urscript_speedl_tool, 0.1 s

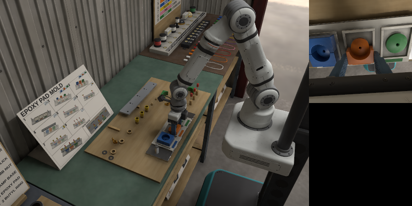R 102 928 967, 0 100 0, 45 0 89, 55. Base. Camera 986, 0 63 78, 100 0 0

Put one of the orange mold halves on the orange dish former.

speedl(in_tool([0.000, 0.000, 0.000, 0.00, 0.00, 0.00]), a=5)
rq_move(91)
set_base([0.000, 0.000, 0.00])
